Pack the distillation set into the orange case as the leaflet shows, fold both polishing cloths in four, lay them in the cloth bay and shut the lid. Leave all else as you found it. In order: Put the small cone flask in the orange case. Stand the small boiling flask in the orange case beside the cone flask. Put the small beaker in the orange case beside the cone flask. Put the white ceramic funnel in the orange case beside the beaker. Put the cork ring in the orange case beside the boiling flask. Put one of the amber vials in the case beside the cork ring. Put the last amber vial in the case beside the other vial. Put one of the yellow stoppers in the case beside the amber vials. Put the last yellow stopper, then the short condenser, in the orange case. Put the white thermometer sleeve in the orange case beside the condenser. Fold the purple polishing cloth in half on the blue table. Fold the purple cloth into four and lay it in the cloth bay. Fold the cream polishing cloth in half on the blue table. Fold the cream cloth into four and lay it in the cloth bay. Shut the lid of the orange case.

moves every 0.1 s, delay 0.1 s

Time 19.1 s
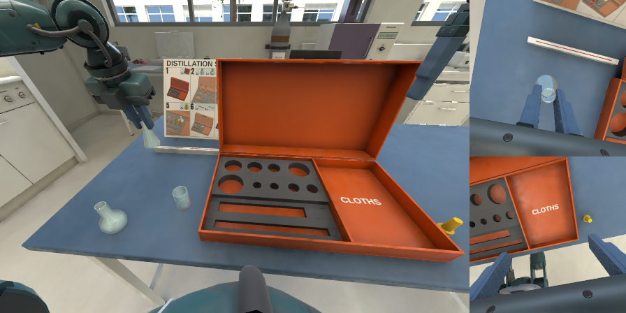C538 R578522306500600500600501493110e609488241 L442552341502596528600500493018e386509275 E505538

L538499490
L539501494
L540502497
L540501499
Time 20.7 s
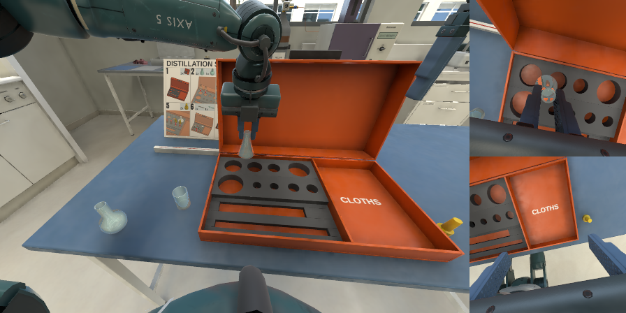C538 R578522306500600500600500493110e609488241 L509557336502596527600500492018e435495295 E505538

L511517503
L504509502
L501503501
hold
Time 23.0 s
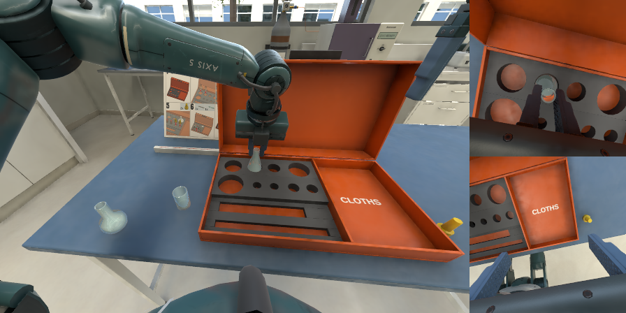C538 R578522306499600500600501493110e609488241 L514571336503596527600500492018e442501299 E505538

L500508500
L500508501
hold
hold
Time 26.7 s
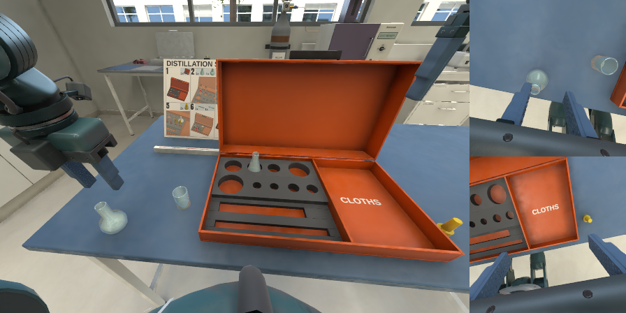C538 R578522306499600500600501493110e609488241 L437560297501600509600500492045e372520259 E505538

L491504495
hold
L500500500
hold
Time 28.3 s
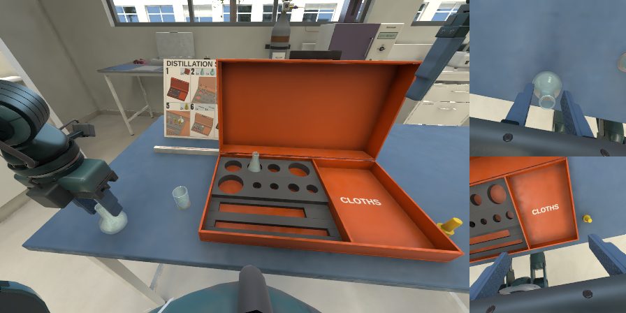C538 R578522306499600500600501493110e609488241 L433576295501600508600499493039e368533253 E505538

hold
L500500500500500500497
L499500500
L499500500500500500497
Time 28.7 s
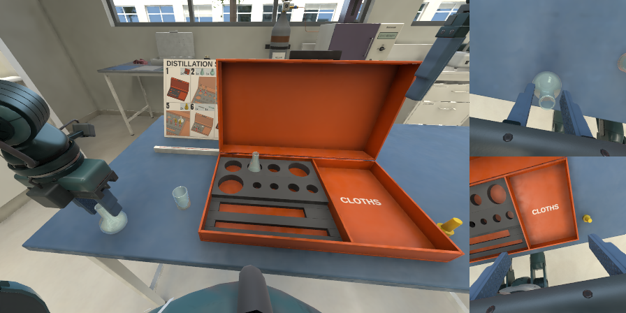C538 R578522306499600500600501493110e609488241 L433576295501600508600500493036e368533253 E505538

hold
L500500500500500500497
hold
L500500500500500500497
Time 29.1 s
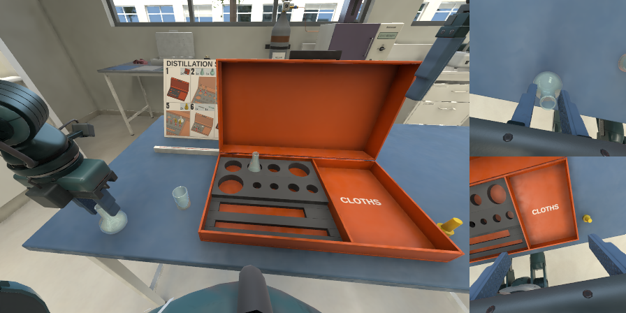C538 R578522306499600500600501493110e609488241 L433576295501600508600500493031e368533253 E505538

hold
L500500500500500500497
hold
L500500500500500500497
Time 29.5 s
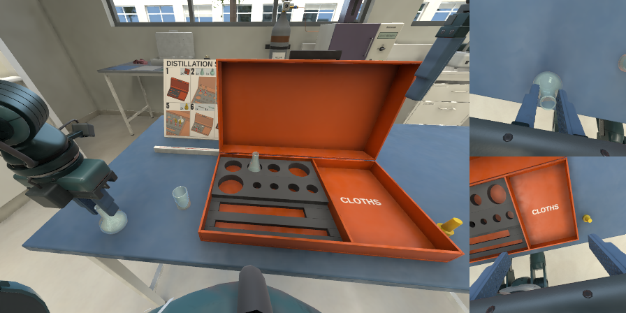C538 R578522306499600500600501493110e609488241 L433576295501600508600500493025e368533253 E505538

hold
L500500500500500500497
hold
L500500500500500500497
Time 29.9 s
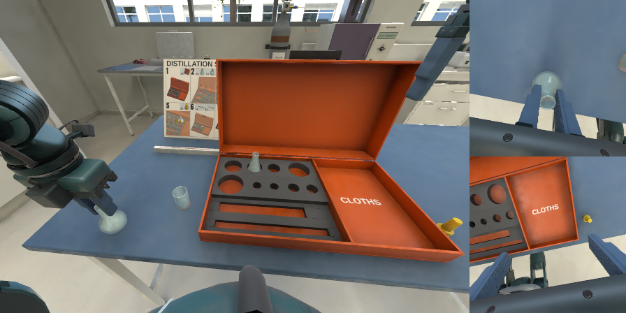C538 R578522306499600500600501493110e609488241 L433576295501600508600500493019e368533253 E505538

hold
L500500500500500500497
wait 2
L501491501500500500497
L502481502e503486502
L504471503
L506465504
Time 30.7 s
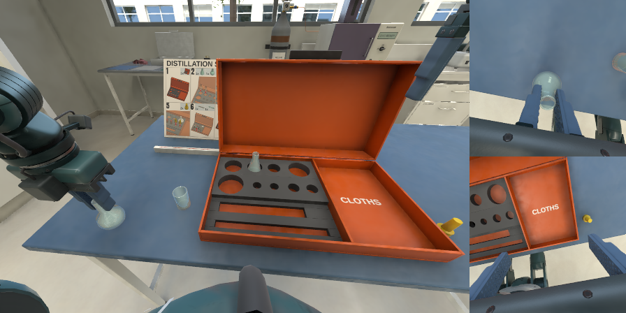C538 R578522306499600500600501493110e609488241 L433571295501600508600500493019e368531254 E505538

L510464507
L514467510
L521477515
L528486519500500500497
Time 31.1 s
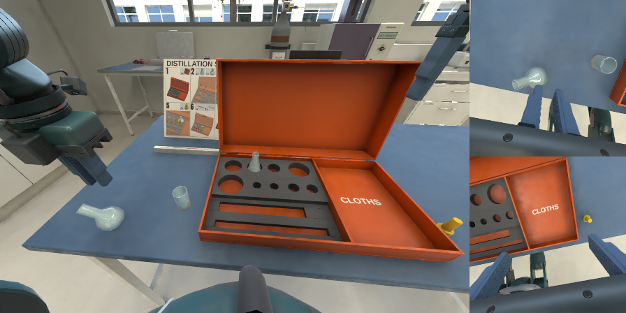C538 R578522306500600500600500493110e609488241 L438556299501600508600500493016e372520258 E505538

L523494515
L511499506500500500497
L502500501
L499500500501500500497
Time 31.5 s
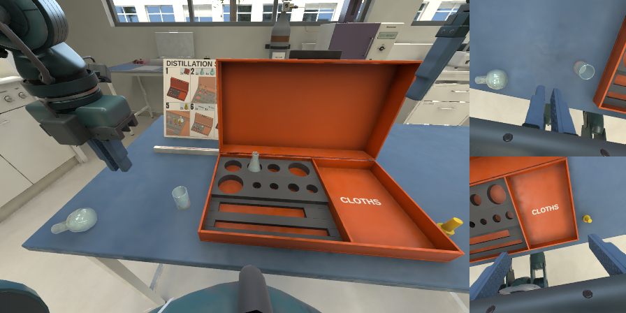C538 R578522306500600500600500493110e609488241 L446554304501600508600500493010e379511265 E505538

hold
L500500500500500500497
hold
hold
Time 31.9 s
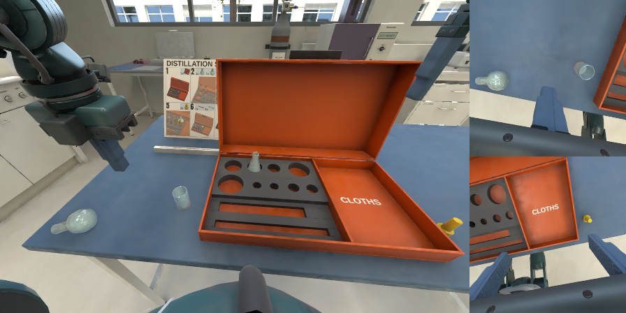C538 R578522306500600500600501493110e609488241 L446554304501600508600500493000e379511265 E505538

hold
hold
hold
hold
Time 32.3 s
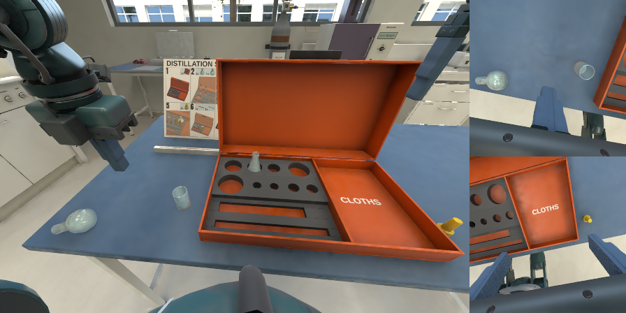C538 R578522306499600500600501493110e609488241 L446554304501600508600500493000e379511265 E505538

hold
L496500499499496500507
L492500497498492499510
L489500495497488498500
L486501494496486498508
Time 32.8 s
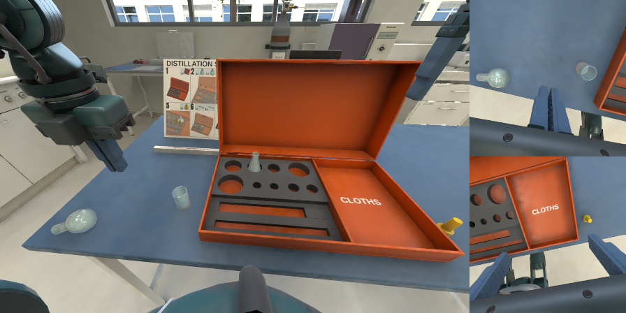C538 R578522306499600500600501493110e609488241 L444554303501600507600499498007e378512265 E505538

L485501494496484499500
L485501494496484499506
L485500493496484498500
L485500493496484498506
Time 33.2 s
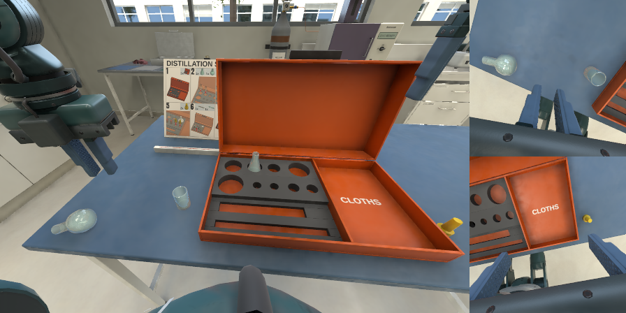C538 R578522306499600500600501493110e609488241 L438554300502600502598498520021e374517261 E505538

L485501494496484498500
L485501494495484499506
L485500494495484499500
L485500494496484498506
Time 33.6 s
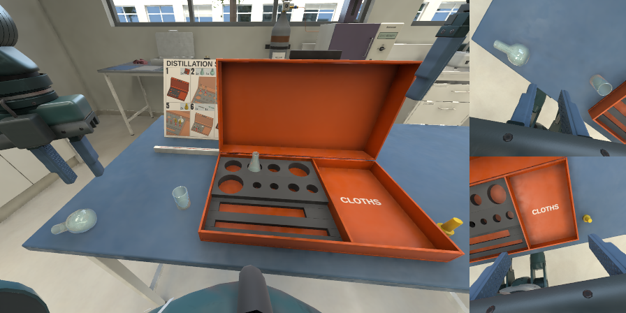C538 R578522306499600500600501493110e609488241 L432554298506600496590497543033e371522257 E505538

L485501494496484498500
L486502495496484498506
L486503495496484499500
L486504495496484498500
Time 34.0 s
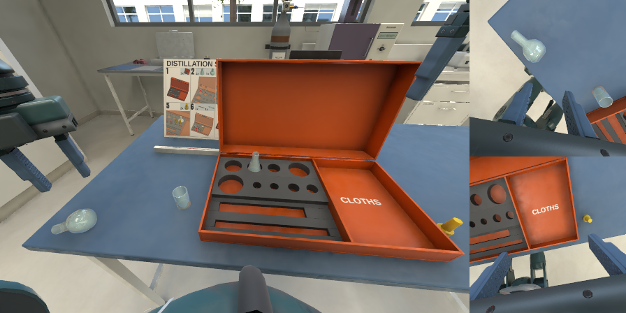C538 R578522306499600500600501493110e609488241 L425555295510599492577497564046e368529253 E505538

L487505495496485496500
L488506495496486494500
L488507495496486492500
L488508496497487491503
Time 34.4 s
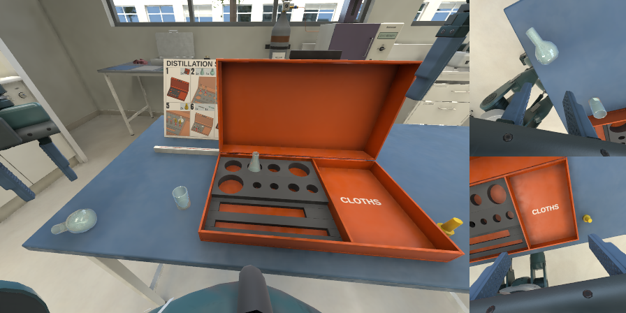C538 R578522306499600500600501493110e609488241 L420557293518598489561498580046e366537248 E505538

L489509497498488490500
L489509497498487490500
L489510497497487490500
L489511497497487490500
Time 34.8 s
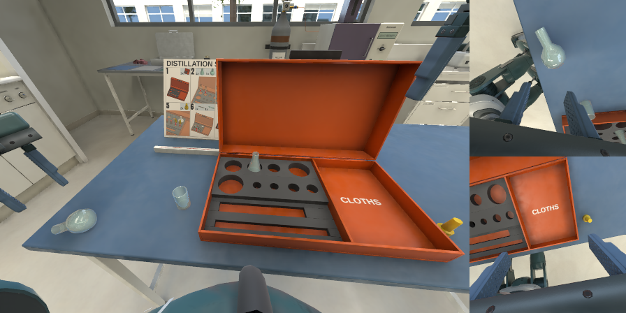C538 R578522306499600500600501493110e609488241 L415560292534594490543493590049e365548241 E505538

L490511497497487489500e502521478
L490510498498487489500e503516478
L489510498498488490500e503513476
L489511498497488490500e504512477
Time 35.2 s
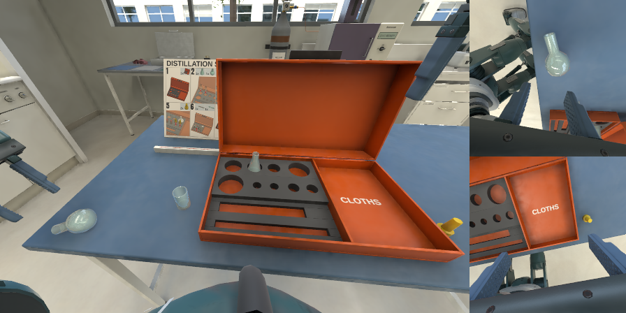C538 R578522306499600500600501493110e609488241 L410565290550586495524492597049e366557232 E505538

L489511498497487490500e505511476
L488510498498487490500e505508476
L488510498498487490500e505505476
L489510498497487489500e506504476
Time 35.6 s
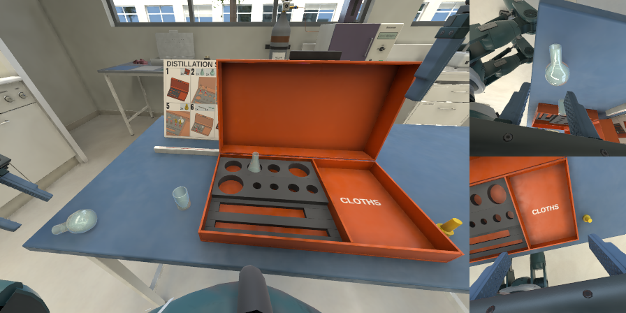C538 R578522306499600500600501493110e609488241 L405569290563578503504493600049e368562222 E505538

L489510499497487489500e507506478
L489509499498488490500
L491508499498490493500
L493505499498493495500
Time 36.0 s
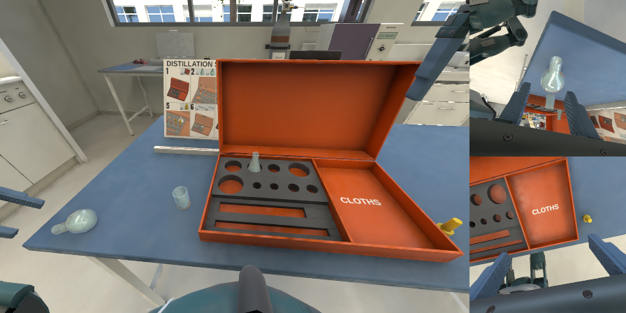C538 R578522306499600500600501493110e609488241 L400573289573567513485498599049e371564213 E505538

L497503500
L499501500500499499500
hold
hold
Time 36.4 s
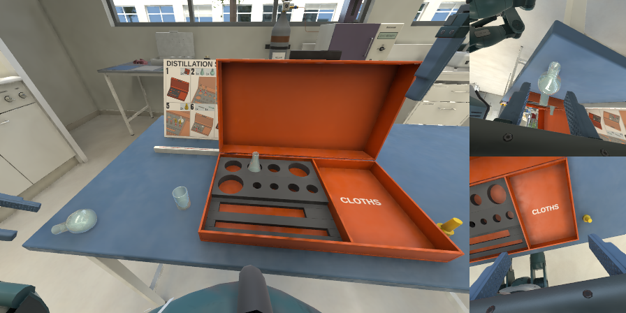C538 R578522306499600500600501493110e609488241 L398575289575564517478500598049e372566211 E505538

L502503501500500500497
L505507503500499500500
L507511504500499500496
L509513505500499500500
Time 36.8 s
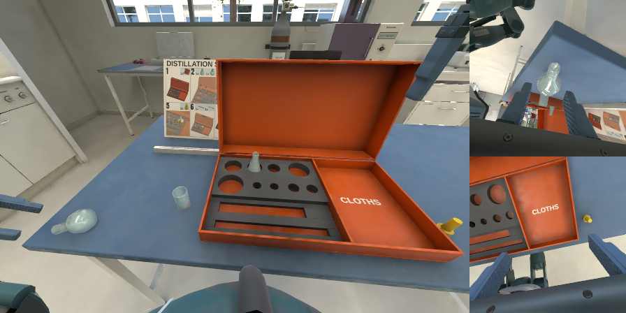C538 R578522306499600500600501493110e609488241 L399576289575564517477500597046e372566210 E505538

L510513505500499500500
L511513505500499500497
L511513504
L511513503
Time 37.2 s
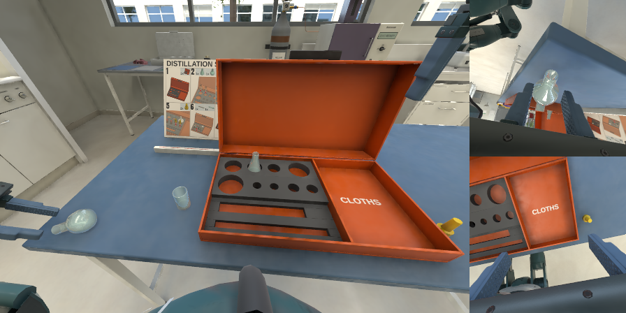C538 R578522306499600500600501493110e609488241 L403582291575564518476500597040e372566209 E505538

L509510502e501503499
L507507501e501503500
Le501503500
L501501500500499500497
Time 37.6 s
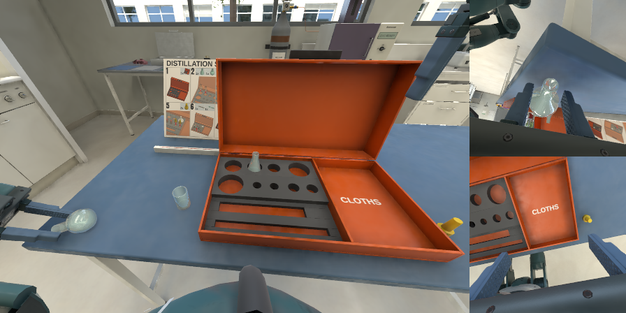C538 R578522306499600500600501493110e609488241 L407586292575564518476500597040e373567209 E505538

hold
hold
hold
hold
L500500500500500500496
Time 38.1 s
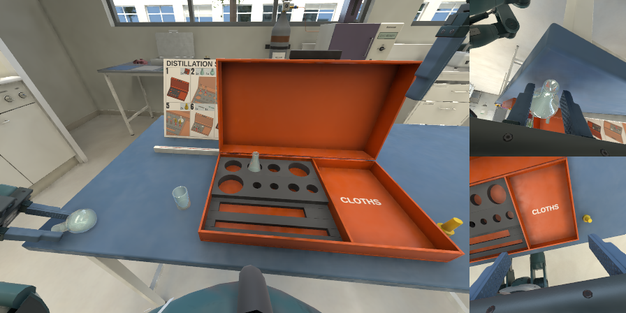C538 R578522306500600500600501493110e609488241 L407586292574564519475500597037e373567209 E505538

hold
L500500500500500500496
hold
L500500500500500500496
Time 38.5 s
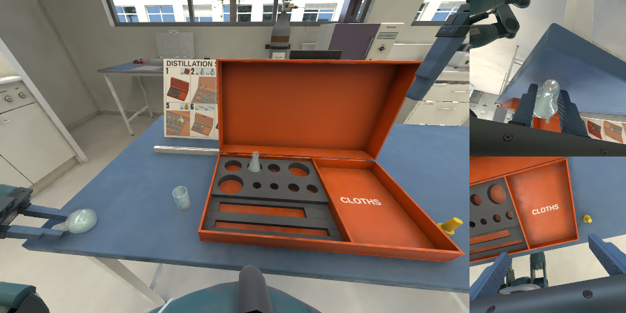C538 R578522306499600500600501493110e609488241 L407586292574564519475500597029e373567209 E505538

hold
L500500500500500500496
hold
L500500500500500500496
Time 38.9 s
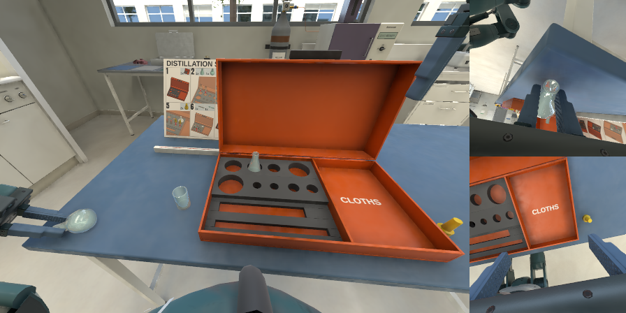C538 R578522306499600500600501493110e609488241 L407586292574564519475500597021e373567209 E505538

hold
L500500500500500500496
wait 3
L500498501
L500496501
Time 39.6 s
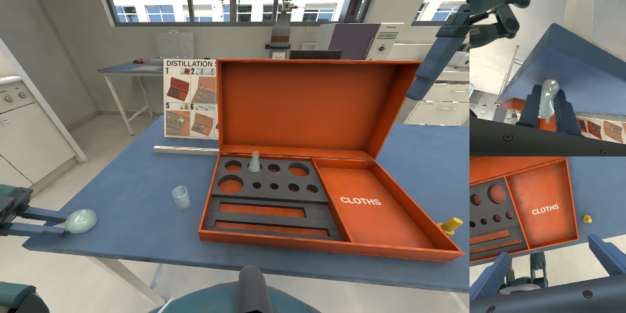C538 R578522306499600500600501493110e609488241 L407586292574564519475500597019e373567209 E505538

L500495500
L500496499
L500496500
L500495500
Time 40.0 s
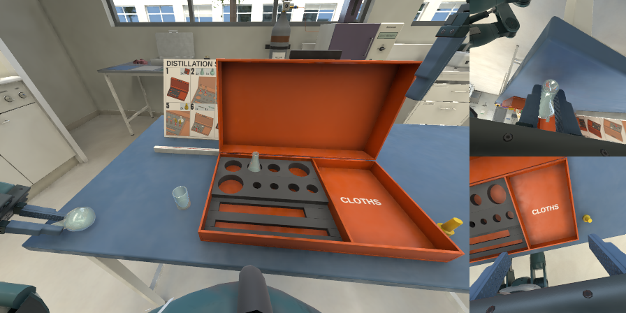C538 R578522306499600500600501493110e609488241 L407584292574564519475500597019e373567209 E505538

L500495500
L500496500
L500497500
hold
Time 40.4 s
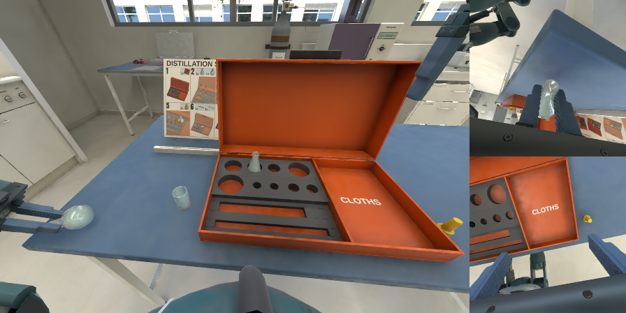C538 R578522306499600500600501493110e609488241 L407583292574564519475500597019e373566209 E505538

L500500500
hold
L500500500500501501500
L501498500500503503500
L502497501501505504500
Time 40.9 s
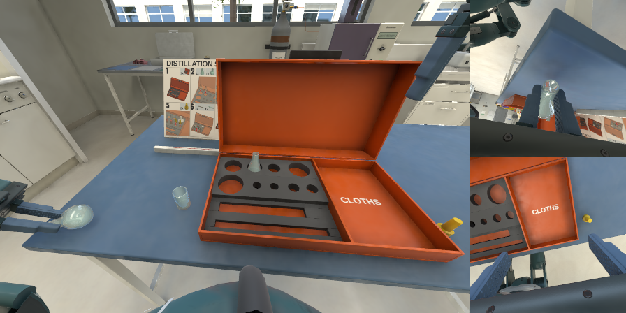C538 R578522306500600500600501493110e609488241 L407582292574565518476500597019e372566210 E505538

L504495502501507506500
L505493503501509508500
L505492503501510510500
L505493503502510510500
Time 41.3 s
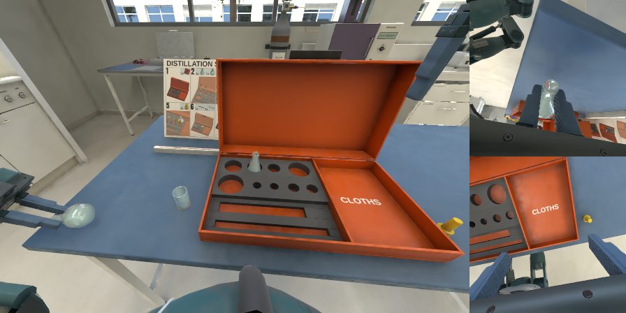C538 R578522306500600500600501493110e609488241 L409580293569572511488497599019e370563214 E505538

L505493502502510509500
L505493503501510509500
L504493503501510509500
L504492503501510509500
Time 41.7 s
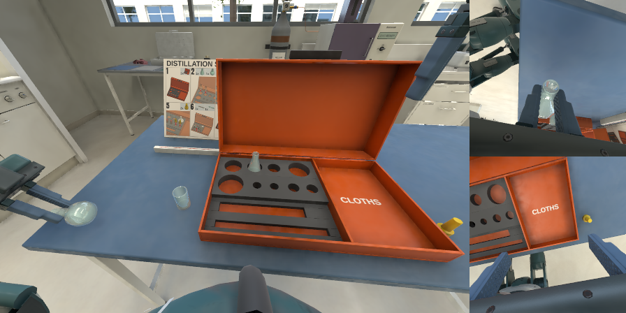C538 R578522306500600500600500493110e609488241 L411577295559581503503494600019e367558222 E505538

L504492503501509509500
L505492503502509509500
L505492503502510509500
L505492503501510509500
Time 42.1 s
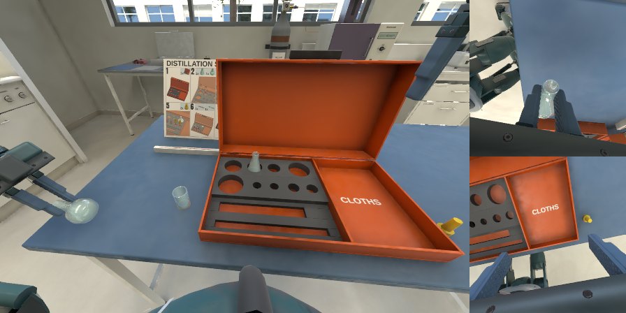C538 R578522306500600500600500493110e609488241 L413574296547588497518493598019e365553230 E505538

L504493504501510509500
L504493504501510509500
L505493504501510509500
L505493504501510509500
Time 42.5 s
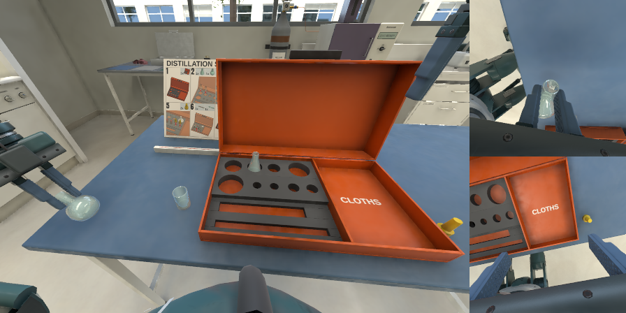C538 R578522306500600500600500493110e609488241 L415571297534594492533496594019e365547238 E505538

L505493504502510509500
L506494504502510509500
L507493505503510508500
L509493506504510507500
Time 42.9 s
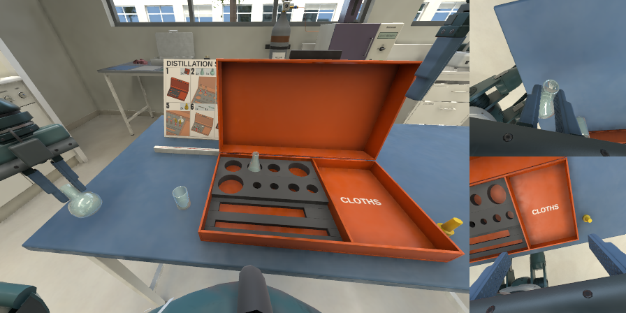C538 R578522306500600500600500493110e609488241 L418568299520597490547499588019e366542246 E505538

L511492508506511506500
L513492509507511505500
L514493509507511504500
L514494509507510505500e505485512
